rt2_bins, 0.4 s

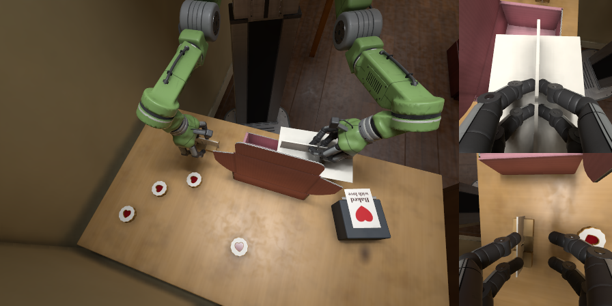R 417 -273 918, -15 20 -97, 94 -29 -20, 34, tips 18 -25 147, 18 24 147, -18 24 147, -18 -24 147. L 487 88 951, -15 -51 -85, -96 27 0, 0, tips 18 8 146, 18 -6 147, -18 -6 147, -18 8 146. Base. Camera 773 -153 1561, -44 -3 -90, 6 100 -6

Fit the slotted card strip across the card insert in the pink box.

0 101 132 120 61 124 126 186 128 128 128 128 128 128 128 128 128 128 128 128 112 66 113 128 127 111 255 128 128 128 128 128 128 128 128 128 128 127 127 128 128 128
